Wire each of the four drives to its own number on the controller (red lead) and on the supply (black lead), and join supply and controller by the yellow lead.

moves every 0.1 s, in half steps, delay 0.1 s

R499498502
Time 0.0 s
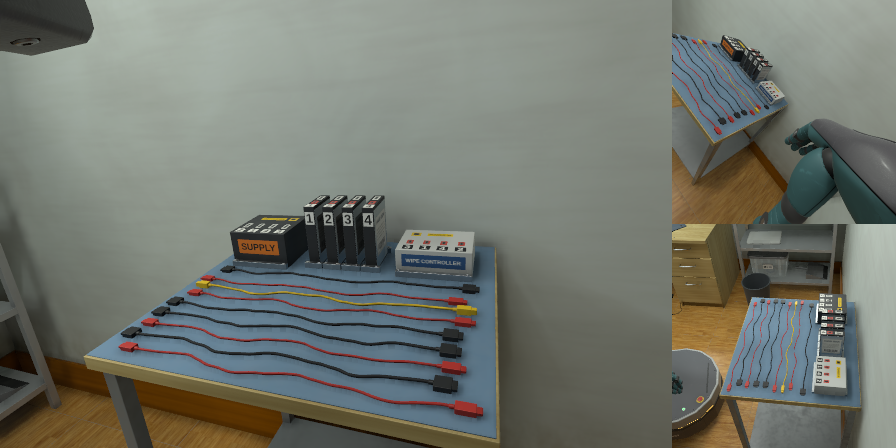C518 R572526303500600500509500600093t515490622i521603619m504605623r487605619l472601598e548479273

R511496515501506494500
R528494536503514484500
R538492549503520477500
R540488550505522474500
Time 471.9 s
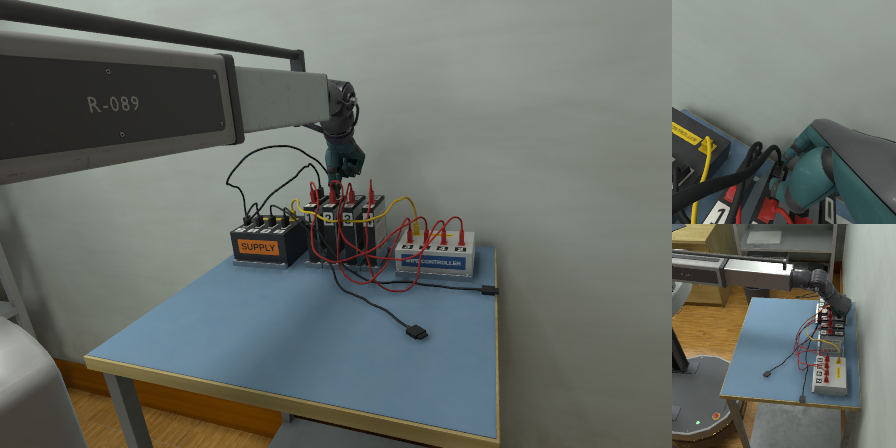C518 R498557479480598501537507593002t515532622i516565623m507532570r492528564l483531556e490506428

Rt502520493i503481495
Rt502522491i503478494
Rt502523491
hold
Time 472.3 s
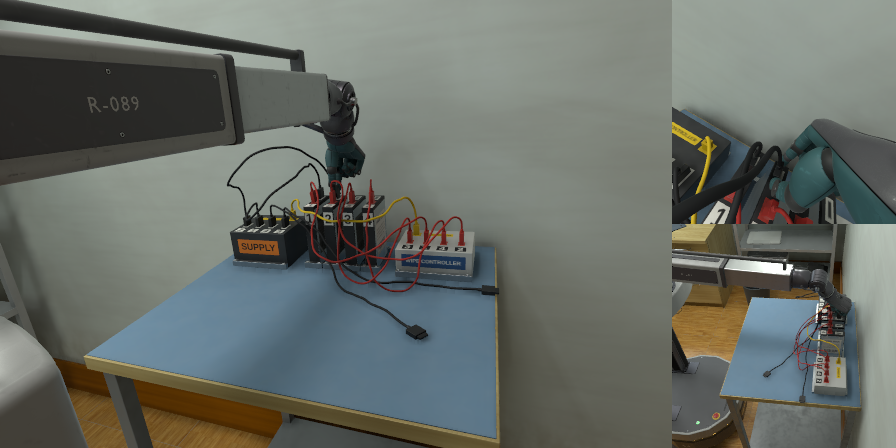C518 R498557479480598501537507593001t514532622i515565623m507532570r492528564l483531556e490506428

hold
hold
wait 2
R504502500
R507504499
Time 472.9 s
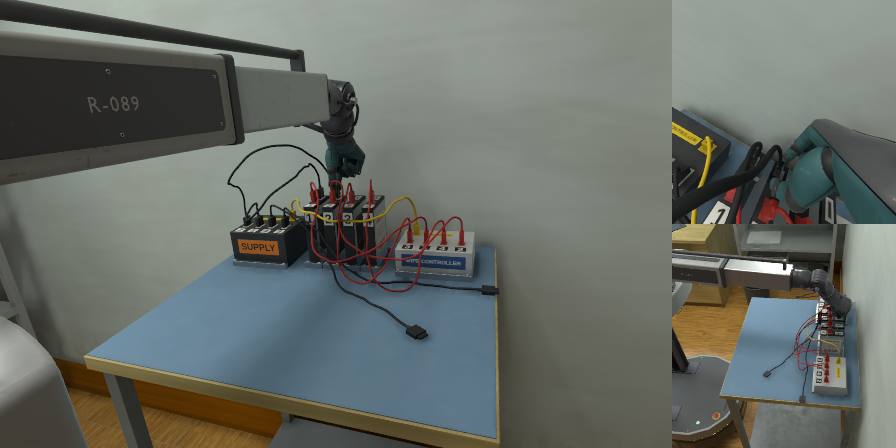C518 R498557479480598501537507593001t514532622i515565623m507532570r492528564l483531556e490506428

R507504499
R508504497
R510504498
R510504498
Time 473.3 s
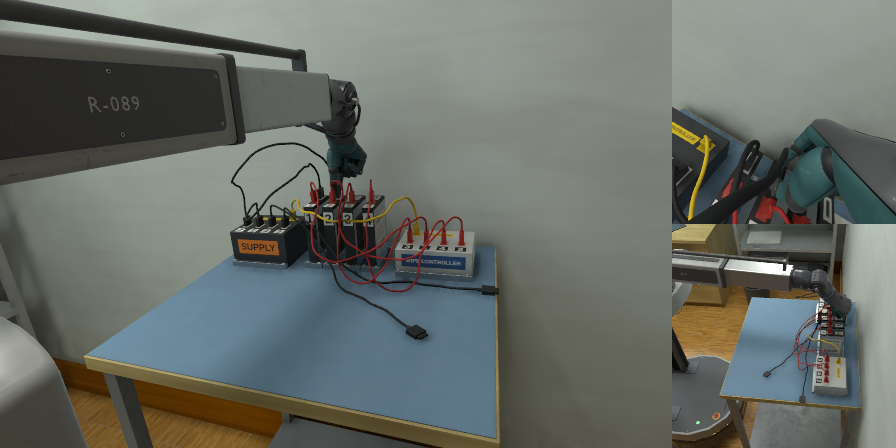C518 R499557478480598501537507593001t514532622i515565623m507532570r492528564l483531556e492506428

R505504498
hold
hold
hold
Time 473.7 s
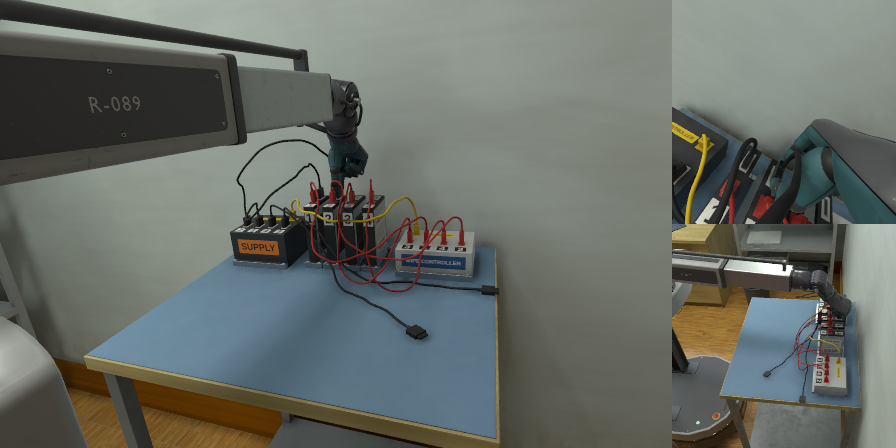C518 R499557478480598501537507593001t514532622i515565623m507532570r492528564l483531556e492506428

hold
hold
hold
hold
R501504498t504528488i505472491r500501499l500500502
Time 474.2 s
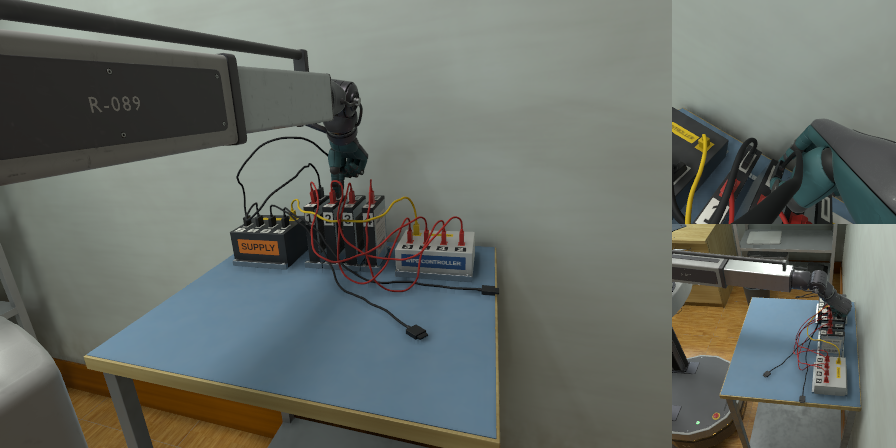C518 R499557478480598501537507593001t514532622i515565623m507532570r492528564l483531556e492506428

R502504496497500501500t507541476i509457480m500501501
R502506496t509548467i512450471
R503510497i512449470
R503514499500500500500i512448469m500500499l501500500
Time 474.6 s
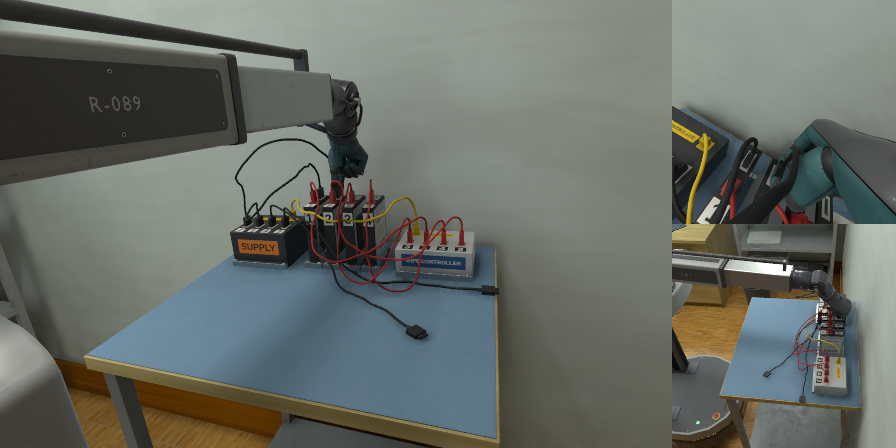C518 R499557478480598500537508593000t515535621i515567623m507533571r492529564l483531557e492506428

R503518499t507544470i512446468
R502522501
R504524502500500500500t507541471i513444467
R503526503t508543468i512446469
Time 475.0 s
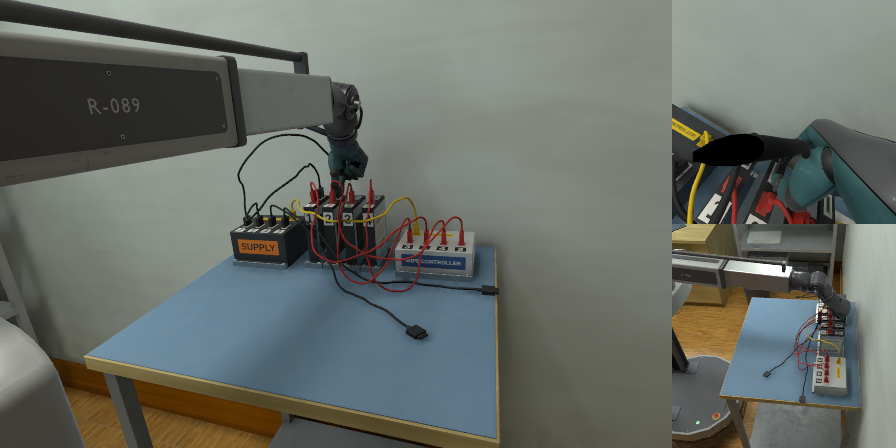C518 R499559477480598501537507593000t515537620i515568623m507533570r493529564l483531557e492507427

R503528503
hold
hold
hold
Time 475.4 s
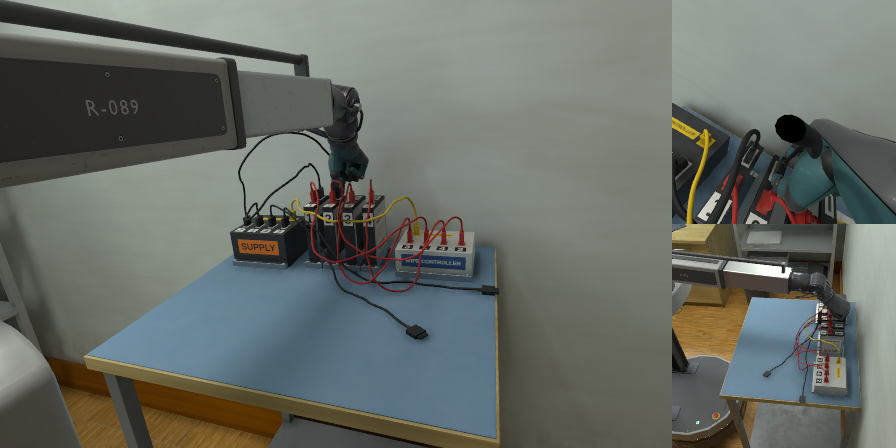C518 R499559477480598501537506593000t515536620i515568623m507533570r493529564l483531557e492508427

hold
hold
hold
hold
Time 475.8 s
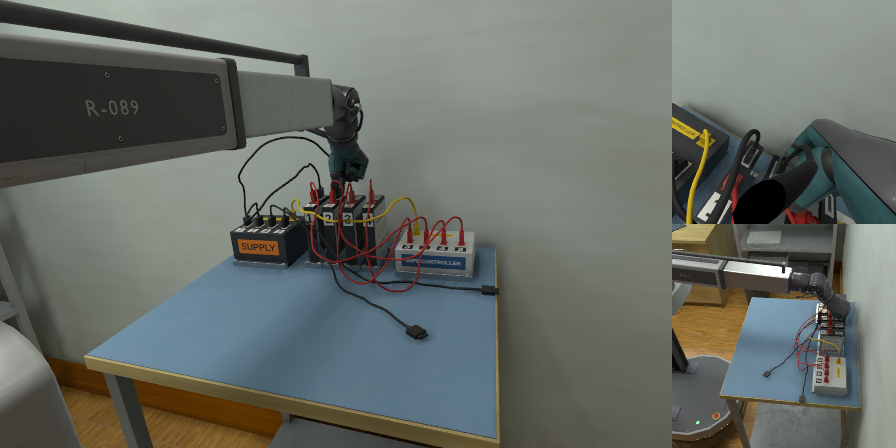C518 R499559477480598501537507593000t515536620i515568623m507533570r493529564l483531557e492508427

hold
R503514503t508544470i511448472
R502508505t506536478i509454478m500500502r499500501l500500502
R502502505t502515493i504476493m500499507r499501505l500500505
R501498503498500499500t500494501i500498500m499503513r499501506l499501509
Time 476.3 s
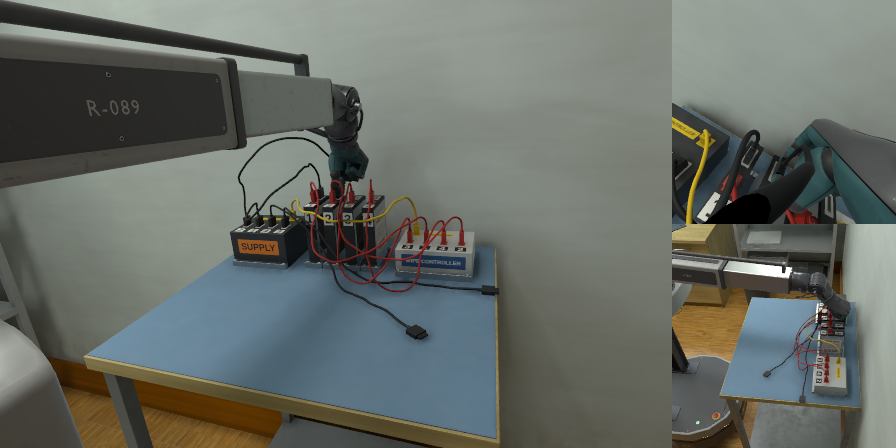C518 R499559477480598501537507593000t515536620i515567623m507533570r492529564l483531557e492508427

R499490502496500494500t500490501i500504500m500502508r499502511l499501511
R497484501497500488500t500489501i499505500m500502505
R496480500498498480500t500491501m500501503r500500505l500501505
R493482501497496472500t500492501i500501500r500500502
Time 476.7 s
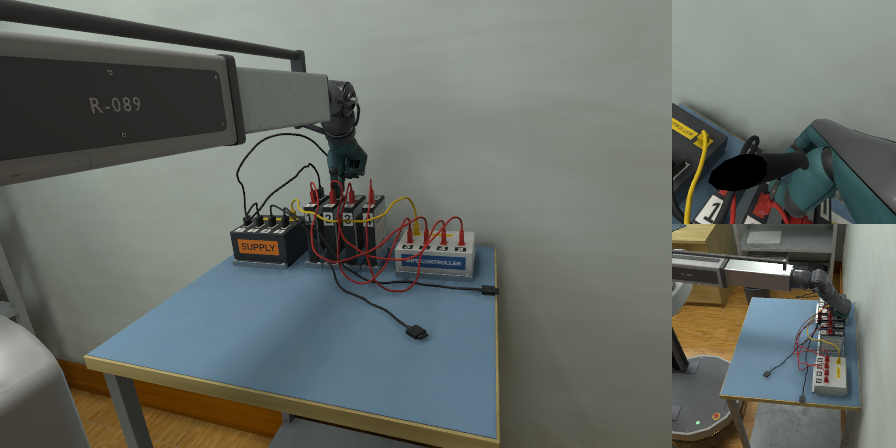C518 R499557478486599499537506593010t515527621i515570623m507535581r491531577l481531568e488504428

R493484501494496469500m500501503l501501502
R493486501494498469500m500501503
R495488502497498472500
R497490503498498480500m500501502
